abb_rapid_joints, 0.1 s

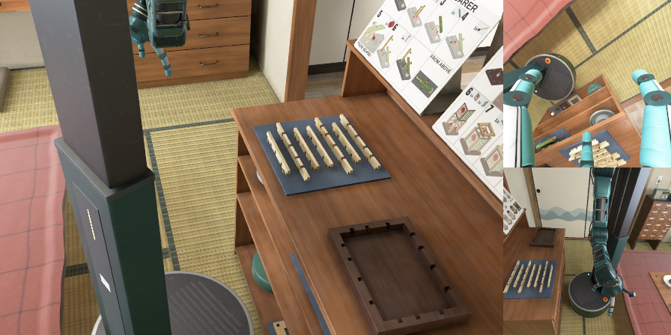R joints -62 31 69 39 -115 74, 228 414 971, 0 0 -100, 100 0 0, 148, tips 0 -84 153, 73 42 153, -73 42 153. Torso joints 833. Base. Camera -449 -806 1724, 53 56 -64, 75 -66 4
MoveAbsJ [-62.1,30.8,68.7,38.8,-115.1,74.1], vmax, fine, tool0;
g_MoveTo 147.8;
Set_thumb [0.0,-84.2,152.5];
Set_index [72.7,42.0,152.6];
Set_middle [-72.7,42.0,152.6];
Set_torso [833.4];
Set_base [0.0,0.0,0.0];

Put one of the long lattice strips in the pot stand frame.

MoveAbsJ [-62.0,30.7,68.8,38.8,-115.1,74.1], vmax, fine, tool0;
